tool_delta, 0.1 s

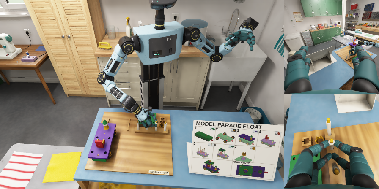R 34 866 693, 65 74 -16, -23 0 -97, 8, tips 19 -12 131, 19 12 131, -19 6 130, -19 -6 130. L 523 445 905, -58 16 -80, -80 7 59, 112, tips 19 66 131, 19 -66 131, -19 -66 131, -19 66 131. Base. Camera 945, -3 66 75, 100 4 0

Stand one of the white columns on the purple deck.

R525502469500500500492t500509497i500485493m500490495r500510495 L500500500 B500500500
